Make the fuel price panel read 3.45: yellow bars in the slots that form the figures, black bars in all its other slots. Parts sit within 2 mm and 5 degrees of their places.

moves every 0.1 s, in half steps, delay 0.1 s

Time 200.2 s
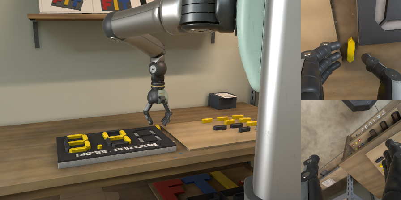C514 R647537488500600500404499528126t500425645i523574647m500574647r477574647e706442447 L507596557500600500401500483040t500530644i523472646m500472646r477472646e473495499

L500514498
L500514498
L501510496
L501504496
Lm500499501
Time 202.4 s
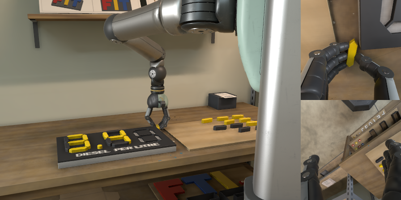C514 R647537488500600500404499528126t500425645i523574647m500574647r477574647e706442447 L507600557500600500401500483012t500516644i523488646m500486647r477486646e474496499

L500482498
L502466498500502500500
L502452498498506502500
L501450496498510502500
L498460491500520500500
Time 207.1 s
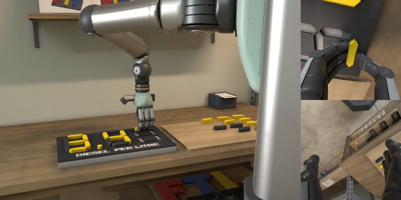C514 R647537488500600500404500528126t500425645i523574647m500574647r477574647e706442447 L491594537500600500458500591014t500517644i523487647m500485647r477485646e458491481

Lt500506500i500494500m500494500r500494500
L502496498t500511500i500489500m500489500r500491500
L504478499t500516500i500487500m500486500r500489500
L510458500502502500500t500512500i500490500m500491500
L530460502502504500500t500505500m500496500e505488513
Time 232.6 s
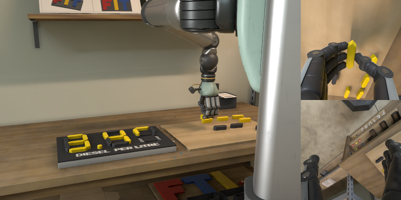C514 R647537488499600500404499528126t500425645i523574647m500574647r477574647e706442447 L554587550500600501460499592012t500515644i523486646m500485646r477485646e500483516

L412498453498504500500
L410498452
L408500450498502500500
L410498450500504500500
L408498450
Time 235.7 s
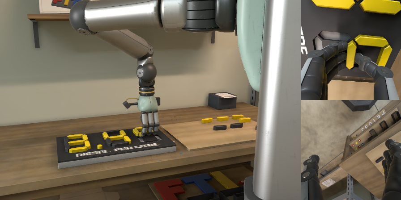C514 R647537488500600500404499528126t500425645i523574647m500574647r477574647e706442447 L496595521500600500465500594012t500515644i523486646m500485646r477485646e454489472

hold
Lt500501500i500499500m500499500r500499500
Lt500502500i500499500m500499500r500499500
Lt500504500i500497500m500497500r500497500
L502496498t500510500i500492500m500492500r500492500
L504478499t500515500i500487500m500488500r500486500
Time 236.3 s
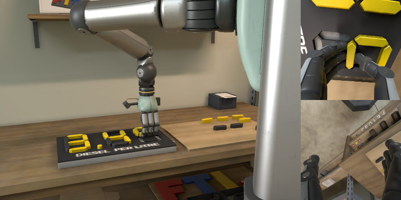C514 R647537488500600500404500528126t500425645i523574647m500574647r477574647e706442447 L496595521500600500465500594017t500517644i523483646m500483646r477483646e454489472

L510460500r500489500
L531462509500502500500t500507500i500494500m500494500r500495500
L556474516500506500500m500498500
L580486527500506500500
L595492535500506500500
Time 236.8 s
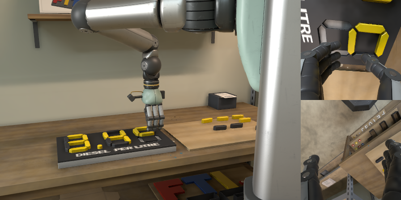C514 R647537487500600500404500528126t500425645i523574647m500574647r477574647e706442447 L505587523500600500468500595040t500530644i523472646m500472646r477472646e458486480

L603494536500506500500
L601496534500504500500e569486586
L602498532500506500500e578488584
L601496534500506500500e580492576
L602498532500506498500e587492570
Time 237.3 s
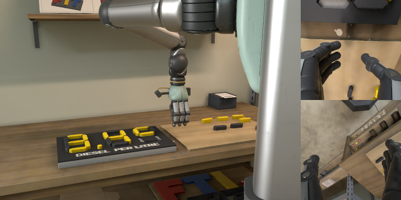C514 R647536488500600500404500528126t500425645i523574647m500574647r477574647e706442447 L532587534500600499473501596040t500530645i523472646m500472646r477472646e478483503

L601498534e589494562
L603498534502506500500e596498557
L603500534502506500500
L603502534500506500500
L598512531500506500500
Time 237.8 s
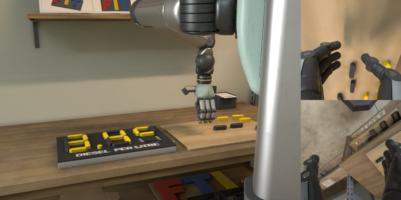C514 R647537488499600500404499528126t500425645i523574647m500574647r477574647e706443447 L563587545500600499478501598040t500530645i523472646m500472646r477472646e503483518

L577520525
L552520517500504498500
L527512508
hold
hold
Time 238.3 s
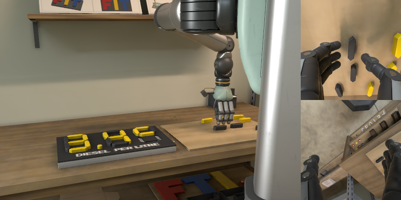C514 R647537488499600500404499528126t500425645i523574647m500574647r477574647e706443447 L576592549500600499481501598040t500530645i523472646m500472646r477472646e516487521

hold
hold
hold
L498500500
L498500502
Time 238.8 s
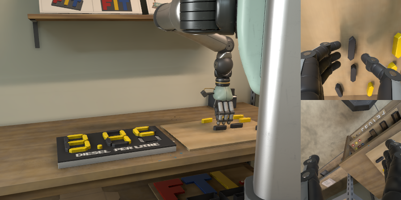C514 R647537488499600500404499528126t500425645i523574647m500574647r477574647e706443447 L575591549500600499481501598040t500530645i523472646m500472646r477472646e516487521

hold
hold
hold
L499514496502500500500t500497500i500503500m500503500r500503500
L501530494t500494500i500507500m500506500r500506500
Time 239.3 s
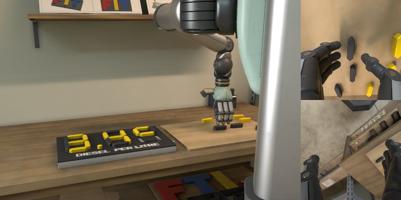C514 R647537488499600500404499528126t500425645i523574647m500574647r477574647e706443447 L575593549500600500481500598040t500530645i523473646m500472646r477472646e516487521

L501532494t500491500i500510500m500510500r500509500
L501524496500498500500t500489500i500511500m500511500r500511500
L498512500t500489500i500512500m500511500r500511500
Lt500490500i500505500m500505500r500510500
Lt500496500i500505500m500505500r500504500
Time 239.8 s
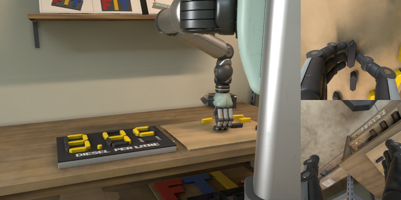C514 R647537488499600500404499528126t500425645i523574647m500574647r477574647e706443447 L575598549500600500480500598014t500517645i523486647m500485647r477486647e517491522

Lt500499500i500501500m500501500r500500499
Lt500496498i500504499m500502499r500501499
L498494498t500492497i500505498m500503499r500503499
L499476496500504500500t500491496m500504498r500505498
L493456494500510500500t500491496i500506498m500505498r500506498
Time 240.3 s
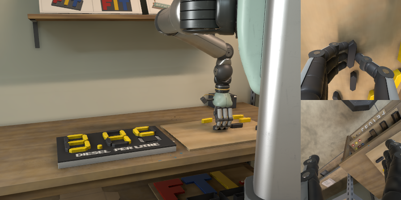C514 R647537488499600500404499528126t500425645i523574647m500574647r477574647e706443447 L575597549500600500481500598012t500516645i523487647m500486646r477486646e516490522

L476452487502522500500
L456462474500532500500t500492497
L436474464500536500500
L421482459500538500500
L414490455500538500500e421480467
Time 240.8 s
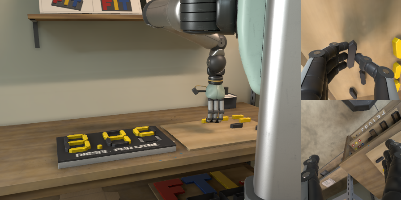C514 R647537488499600500404499528126t500425645i523574647m500574647r477574647e706443447 L562588542500600501510499600012t500516644i523487647m500486646r477486646e501483517

L416496453498538500500e426486464
L416498453498538502500
L418498454500538502500
L418498454500538500500
L416498453500538500500
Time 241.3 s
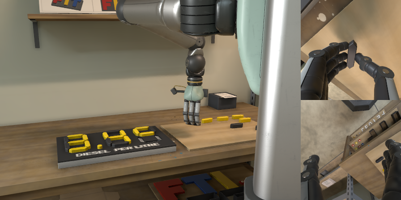C514 R647537488499600500404499528126t500425645i523574647m500574647r477574647e706443446 L539587530500600501544499590012t500516644i523487647m500486646r477486646e479481504

L417498456500536500500
L418498454498536502500
L418498454500538502500
L418498454500538500500
L418500454500538500500
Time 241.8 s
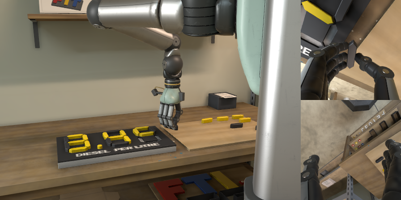C514 R647537488499600500404499528126t500425645i523574647m500574647r477574647e706443447 L514587517501600501574499567012t500516644i523487647m500486646r477486646e459486483

L418498452500538502500
L418498454500538502500
L423498457500538500500e465520407
L440498465500534500500e479506428
L457498472500530502500e488498452
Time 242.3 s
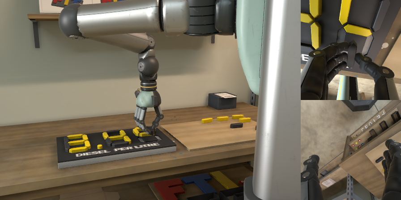C514 R647537488500600500404499528126t500425645i523574647m500574647r477574647e706443447 L495587507501600501591499541012t500516644i523487647m500486646r477486646e448492456

L480498488500518502500
hold
hold
hold
hold
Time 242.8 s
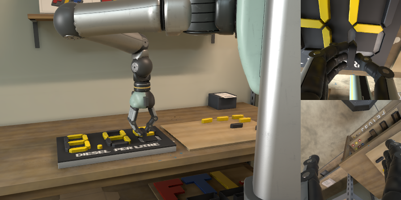C514 R647537488500600500404500528126t500425645i523574647m500574647r477574647e706443447 L493587505500600500594500533012t500516644i523487647m500486646r477486646e448492454

hold
hold
L503498497
hold
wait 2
L494504509500498500500
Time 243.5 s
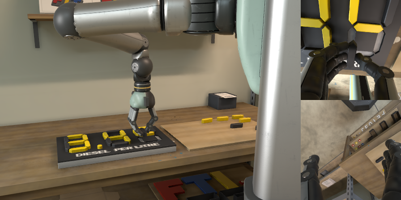C514 R647537488500600500404500528126t500425645i523574647m500574647r477574647e706443447 L493587505500600500594500533012t500516644i523487647m500486646r477486646e448492454

L488512520500494500500
L490516518
L496518509
L500518502502498500500
L500514498
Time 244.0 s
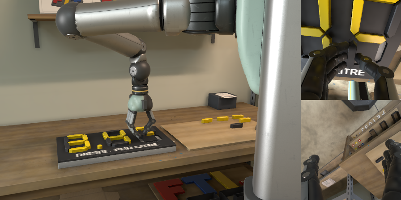C514 R647537488500600500404500528126t500425645i523574647m500574647r477574647e706443447 L491592509500600500593500536012t500516644i523487647m500486646r477486646e448492457

L500510498500500500500
L502508498
L502504500
L500502500
hold
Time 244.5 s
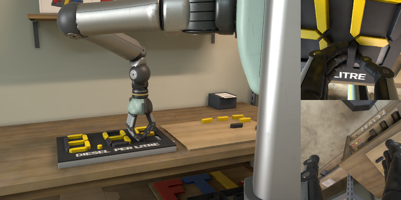C514 R647537488500600500404499528126t500425645i523574647m500574647r477574647e706443447 L490595509500600500593500536012t500516644i523488647m500487646r477486646e449491458

hold
Lt500496499i500503499m500502500r500503500
L501498496t500499500i500500501m500501500r500501500
Lt500501500i500499500m500499500r500499500
Li500499500
Lt500501500i500498500m500499500r500499500
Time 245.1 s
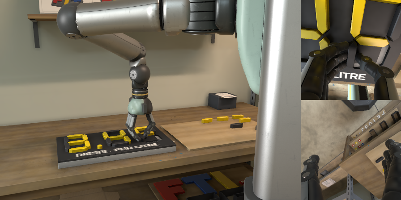C514 R647537488500600500404500528126t500425645i523574647m500574647r477574647e706443447 L490594509500600500593500536014t500518645i523487647m500486647r477485647e449492458

Li500498500m500498500r500498500
Lt500505500i500494500m500495500r500495500
L502496498t500511500i500487500m500491500r500491500
L504478499500496500500t500516500i500484500m500489500r500489500
L507458504500490500500t500511500i500490500m500491500
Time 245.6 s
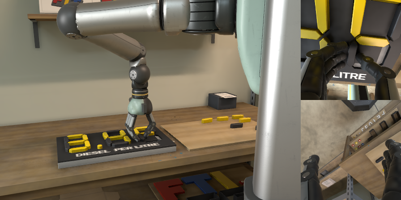C514 R647537488500600500404500528126t500425645i523574647m500574647r477574647e706443447 L490594509500600500593500537026t500523645i523479647m500480646r477479647e449491457

L521462515500478500500t500504500
L537476528500466500500
L554486544500462500500
L564492557502462502500
L567496557500462502500
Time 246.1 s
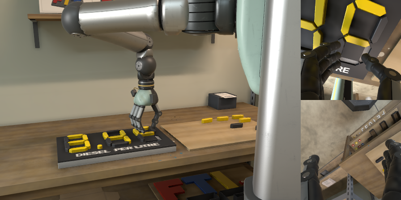C514 R647537488500600500404500528126t500425645i523574647m500574647r477574647e706443447 L500587517500600500580499560040t500530645i523472647m500472647r477472647e453490471

L570496556500462500500
L571496558502460500500e551488587
L568498555502462500500e557486580
L567498557502462500500
L569498558500460500500
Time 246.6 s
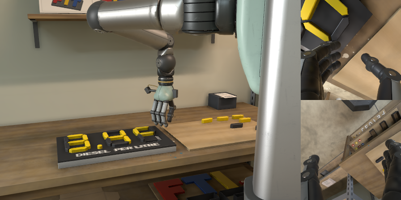C514 R647537488500600500404500528126t500425645i523574647m500574647r477574647e706443447 L518587534499600500553500585040t500530645i523472647m500472647r477472647e468487494

L570498556500462500500
L569498558502462500500
L571496558502460500500
L568498555500462500500
L570498556502462498500
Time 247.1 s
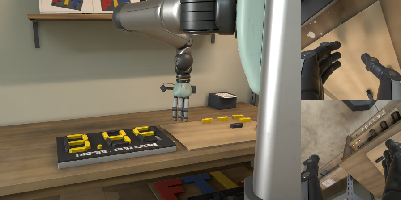C514 R647537488500600500404500528126t500425645i523574647m500574647r477574647e706443447 L537587550499600500519501598040t500530645i523472647m500472647r477472647e487488510

L569498558502460500500e584494547
L569498558502460500500e593488542
L569496558502462500500e592494538
L568504555502462500500
L566514555502462500500
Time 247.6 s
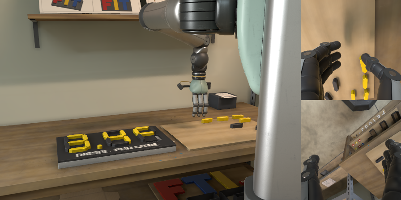C514 R647537488500600500404500528126t500425645i523574647m500574647r477574647e706443447 L558587568499600500479500598040t500530645i523472647m500472647r477472647e510487520

L552520544502466500500
L537522528500470498500
L516512512502482498500
L504502501502494500500
L498498498
